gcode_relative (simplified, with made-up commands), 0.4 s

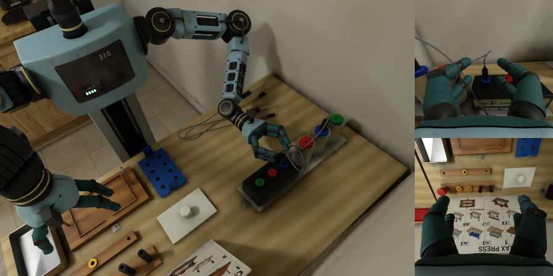R 539 -185 316, 0 0 -100, 0 100 0, 112, tips 19 -66 131, 19 66 131, -19 66 131, -19 -66 131. L 571 325 115, 100 7 2, 7 -99 -8, 43, tips 18 30 131, 19 -29 130, -19 -30 131, -19 30 131. Base. Camera 834 -44 776, -53 27 -81, 56 82 -9

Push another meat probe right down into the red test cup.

T1 G91 G1 X-0.4 Y0.0 Z0.2
T2 G91 G1 X-58.0 Y17.5 Z17.8 A15.5 B10.9 C-11.8 S40.8
T2 M100 (middle) 0.0 1.5 0.3
T2 M100 (ring) 0.0 -1.2 -0.6
